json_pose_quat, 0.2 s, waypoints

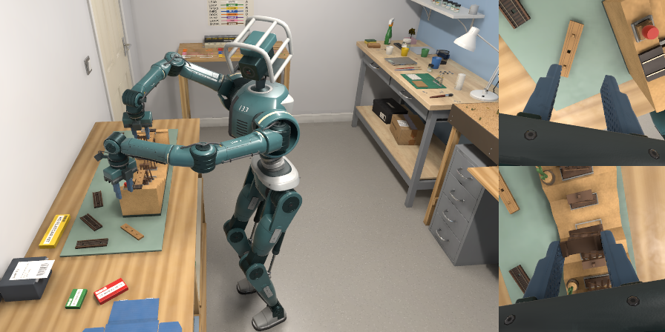R 505 -142 246, -8 -30 -95, -96 26 0, 39. L 616 147 181, 2 -4 -100, -82 -57 1, 42. Base. Camera 598 1407 1047, -29 -79 -54, -94 35 0
{"right": {"position": [0.505, -0.142, 0.246], "rotation": [0.125, 0.599, -0.785, 0.098], "gripper": 0.039}, "left": {"position": [0.616, 0.147, 0.181], "rotation": [0.013, 0.887, -0.462, 0.018], "gripper": 0.042}, "base": [0.000, 0.000, 0.000]}

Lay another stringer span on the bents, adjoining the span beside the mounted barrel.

{"right": {"position": [0.505, -0.141, 0.204], "rotation": [0.125, 0.597, -0.787, 0.094], "gripper": 0.033}, "left": {"position": [0.623, 0.164, 0.142], "rotation": [0.004, 0.875, -0.485, 0.011]}}
